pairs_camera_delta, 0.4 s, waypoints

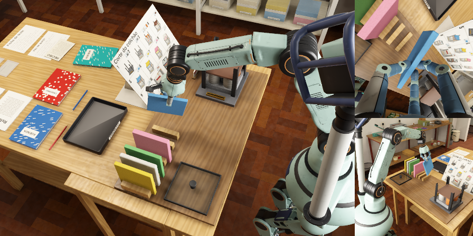R -29 -80 1296, -14 39 91, 13 -90 41, 14, tips 0 -16 146, 12 8 145, -11 8 145. Base. Camera 1257, -6 -59 -80

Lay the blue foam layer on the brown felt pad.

position x=+40 y=-57 z=+6 rotation rx=+11.4 ry=-12.4 rz=-5.7 grip=-13 thumb thumb_x=+0 thumb_y=+5 thumb_z=-3 index index_x=-3 index_y=-3 index_z=-2 middle middle_x=+2 middle_y=-4 middle_z=-2 | base forward=+0 left=+0 turn_left=+0.0
